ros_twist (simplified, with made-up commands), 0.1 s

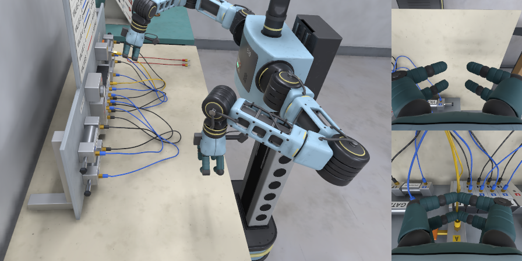R 529 -192 207, 30 0 -95, 0 100 0, 0, tips 19 -4 109, 19 6 108, -19 5 109, -19 -4 108. L 295 373 191, 0 0 -100, 1 100 0, 28, tips 19 22 109, 19 -22 109, -19 -22 109, -19 22 109. Base. Camera 475 963 842, -17 -74 -65, -99 13 11

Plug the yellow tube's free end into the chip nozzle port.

right_twist: {linear: {x: 0.018, y: -0.004, z: -0.038}, angular: {x: 0.00, y: 0.07, z: 0.00}}
right_gripper: {position: 0.000}
right_thumb: {thumb_x: 0.000, thumb_y: 0.000, thumb_z: 0.000}
right_index: {index_x: 0.000, index_y: 0.000, index_z: 0.000}
right_middle: {middle_x: 0.000, middle_y: 0.000, middle_z: 0.000}
right_ring: {ring_x: 0.000, ring_y: 0.000, ring_z: 0.000}
left_twist: {linear: {x: 0.000, y: 0.000, z: 0.000}, angular: {x: 0.00, y: 0.00, z: 0.00}}
left_gripper: {position: 0.028}
left_thumb: {thumb_x: 0.000, thumb_y: 0.000, thumb_z: 0.000}
left_index: {index_x: 0.000, index_y: 0.000, index_z: 0.000}
left_middle: {middle_x: 0.000, middle_y: 0.000, middle_z: 0.000}
left_ring: {ring_x: 0.000, ring_y: 0.000, ring_z: 0.000}
cmd_vel: {linear: {x: 0.000, y: 0.000}, angular: {z: 0.00}}
